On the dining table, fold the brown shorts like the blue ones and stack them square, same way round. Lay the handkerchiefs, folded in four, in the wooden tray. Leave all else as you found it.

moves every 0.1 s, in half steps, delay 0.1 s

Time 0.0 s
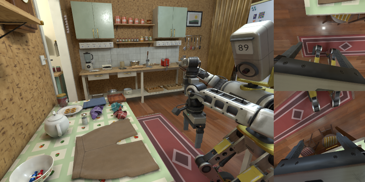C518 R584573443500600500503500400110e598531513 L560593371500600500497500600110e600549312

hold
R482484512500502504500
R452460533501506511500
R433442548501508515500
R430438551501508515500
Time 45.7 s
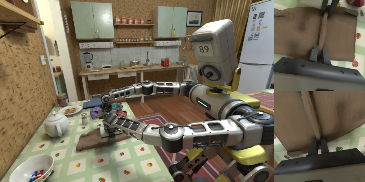C518 R450624444500600500405500469011e518562467 L460623413483584551595500531013e532575350

L499504498498500501494
L499504498498500501494
L499504498500500500495
L500504500500500500495
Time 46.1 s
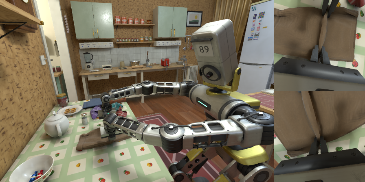C518 R450624444500600500405500468008e518562467 L460623413483585551595500532009e532575350

L499504498
hold
hold
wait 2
R501492502 L499490498
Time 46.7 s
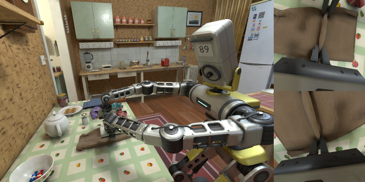C518 R450624444500600500405500468008e518562467 L460623413483584551595500532009e532575349

R501478502 L499478498e496480497
R499468503 L499468498
R499464503 L500464500
R500464500 L500464500
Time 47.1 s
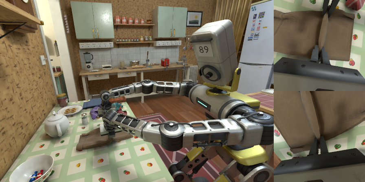C518 R450619444500600500405500469008e518560467 L460618413483585551595500532009e531572349

R500464500 L500466500
R500460500499500503500 L502460499496500502500
R501454502497500506500 L502452499496500505500
R502448504498500508500 L502450499494500506500
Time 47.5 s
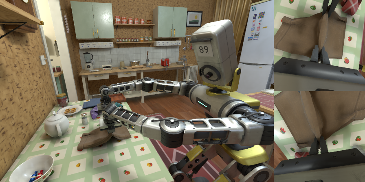C518 R450611444499600500405499469008e518556468 L460610413482585549595502532009e531568348

R503448501498500508500 L503450501494500506500
R503450501498500508500 L503448501495500507500
R501450502498500508500 L503448501495500507500
R501450502498500505500 L503450501494500506500
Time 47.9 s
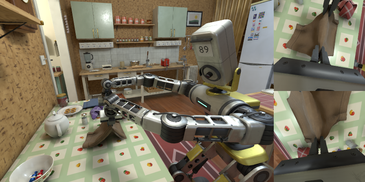C518 R450600444492600498405492469008e520550474 L460599413478586546594508532008e531562347

R503450501498500505500 L501450502494500506500e506462503
R503448501498500508500e511468512 L502450499494500506500
R501448502498500508500 L503448501495500507500
R501450502498500508500 L503448501495500507500
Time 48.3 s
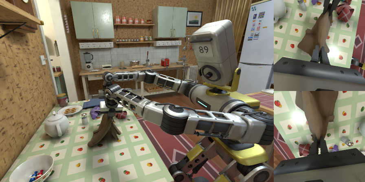C518 R451589444487599496406487469008e522544476 L461589413474587542594513532007e532555347

R503452501498500508500 L503448501495500507500
R506448503498500508500 L505448502495500507500
R509448504497500511500 L510450501495500507500
R509448504497500511500 L511450503494500510500
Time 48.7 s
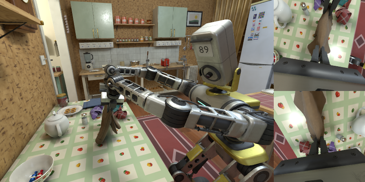C518 R452578445482598494407481469008e525539479 L462578414469587539593520531007e533549348

R511448503497500511500 L511448503494500510500
R511448503497500511500 L511448503494500510500
R512450505497500511500 L511448503494500510500
R512450505497500511500 L512448505494500510500
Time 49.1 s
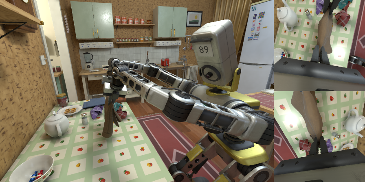C518 R454567446473596492409472470008e529535483 L464567415462585536591528530007e535543348

R511448503497500511500 L513448502494500510500
R509448504497500511500 L513448502494500510500e514466501
R511452503497500511500 L511452503496498509500e515468503
R506470503 L506470503
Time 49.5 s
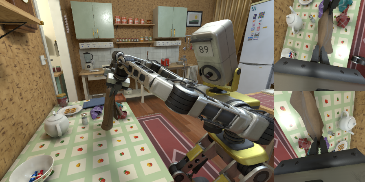C518 R456557446466593489411464471008e532531487 L467556415456584532589536529007e537536349

L503490501499500503500
hold
R500500500
hold
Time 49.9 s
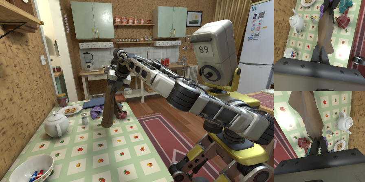C518 R457554446464593489412463471008e534529488 L467553415454583532588538529007e538534349

hold
hold
hold
hold
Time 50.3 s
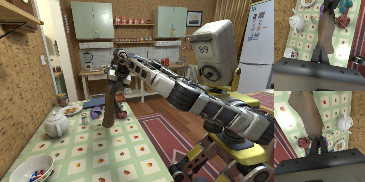C518 R457554447464593489412463471008e534529488 L467553415454583532588537529007e538534349

hold
hold
hold
hold
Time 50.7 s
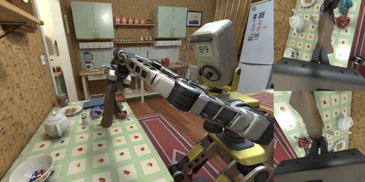C518 R457554447464593489412463471008e534529488 L467553415454583532588537529007e538534349

hold
hold
hold
hold
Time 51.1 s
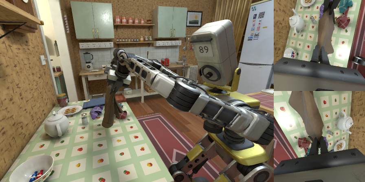C518 R457554447464593489412463471008e534529488 L467553415454583532588537529007e538534349

hold
hold
hold
hold
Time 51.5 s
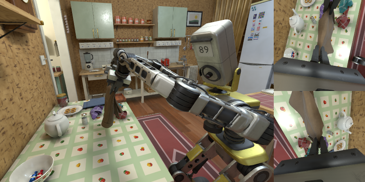C518 R457554447464593489412463471008e534529488 L467553415454583532588537529007e538534349

hold
hold
hold
hold
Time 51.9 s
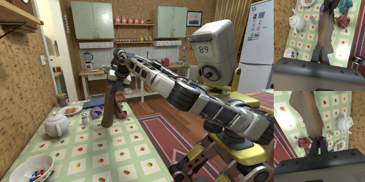C518 R457554447464593489412463471008e534529488 L467553415454583532588537529007e538534349

hold
hold
hold
hold
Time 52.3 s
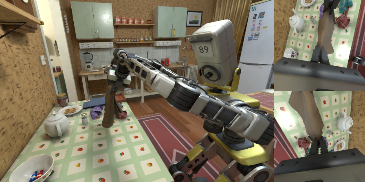C518 R457554447464593489412463471008e534529488 L467553415454583532588537529007e538534349

hold
hold
B500500496
B500500491
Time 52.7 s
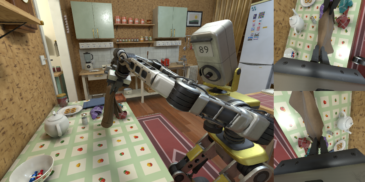C518 R457554447464593489412463471008e534529488 L467553416454583532588537529007e538534349

B500500484
B500500477
R501500502 B500500471
L501498502 B500500465
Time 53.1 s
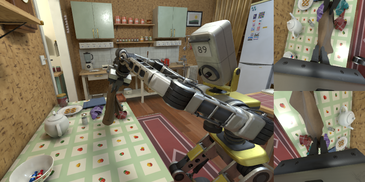C518 R459554455464593491410463476008e537529491 L468553423456583534589537525007e536534352

B500500459
R501498502 B500500454
L501500502 B500500449
B500500443
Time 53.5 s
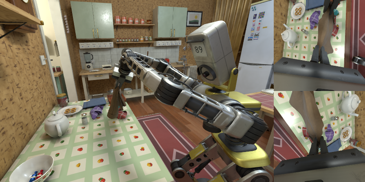C518 R467554474463593495408463487008e548529499 L471553441461583539592537513007e530534362

R501500502 B500500438
B500500434
B500500430
B500500426
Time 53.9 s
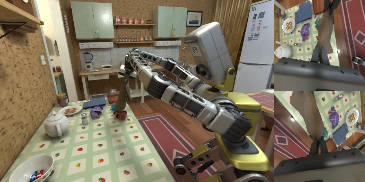C518 R483554500463593502407463504008e566529509 L481553467469583546593537496007e524534377

B500500423
B500500420
L500498500500502500500 B500500418
R501500502500502500500 B500500416
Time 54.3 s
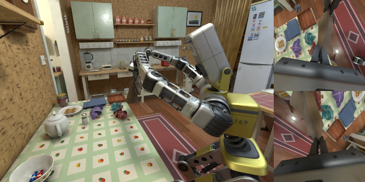C518 R508554527464593511411463526008e591529517 L499553495480583552589537474007e520534397

B500500415
L502500499 B500500414
B500500413
B500500413
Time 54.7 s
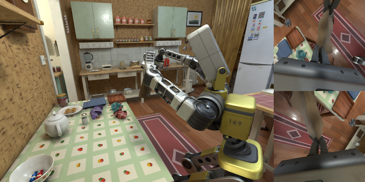C518 R543554549468593520421463548008e620530518 L526553521494583555579537452007e521534420

B500500414
B500500415
B500500416
B500500418
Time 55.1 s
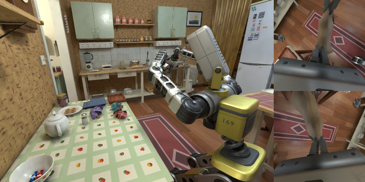C518 R582554561474593527435463567007e649530512 L558553539509583555565537434007e528534443

B500500421
B500500424
B500500427
B500500431
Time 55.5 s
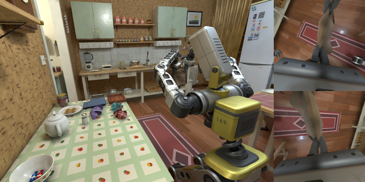C518 R619554564481593532453463580007e673530500 L591553547521583552547537420007e540534461

B500500435
B500500440
B500500445
R497498499 B500500450
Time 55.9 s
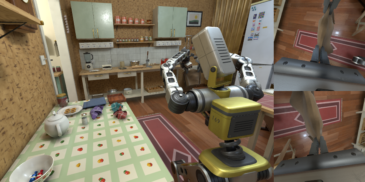C518 R649554560488593535469463587007e691530486 L618553549530583547532537413007e552534474

L497498499 B500500455
B500500460
B500500466
B500500473
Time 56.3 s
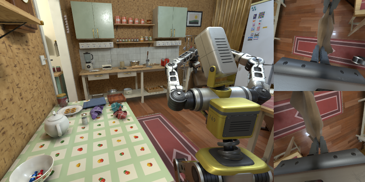C518 R668554553492593537480463591007e701529474 L636553546536583542520537409007e562534481

R498500501 L498500501 B500500480
B500500486
R498500501 L496500500500498500500 B500500492
B502500498
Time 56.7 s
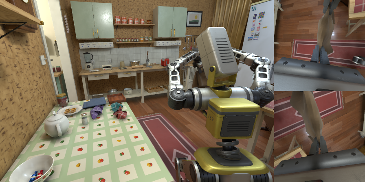C518 R676554550494593537485463592007e705529468 L644553545539583540515537409007e567534484

B509500505
B520500511
B532500517
B542501522
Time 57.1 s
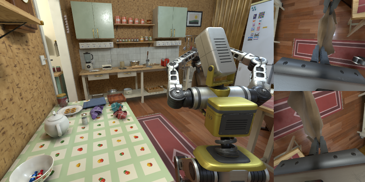C518 R674554557494593537483463591007e705529473 L641553551537583542517538409007e566534488

R499502503 B550501527
B557502531
R499500503500498500500 B563502533
B567502535
